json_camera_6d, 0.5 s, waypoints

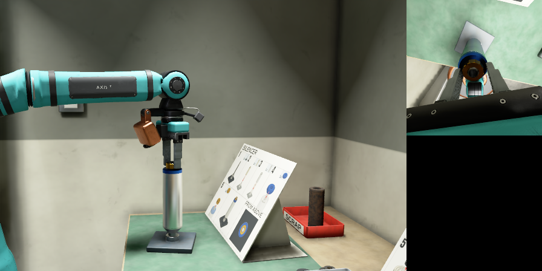R -91 79 1108, -1 99 11, 59 9 -80, 45. Camera 1268, 1 -99 -11
{"arm": {"position": [-0.091, 0.079, 1.108], "rotation": [0.805, -0.058, 0.590, 0.593, 0.093, -0.800], "gripper": 0.045}}

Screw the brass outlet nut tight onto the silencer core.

{"arm": {"position": [-0.091, 0.079, 1.108], "rotation": [0.168, -0.104, 0.980, 0.986, 0.028, -0.166], "gripper": 0.045}}
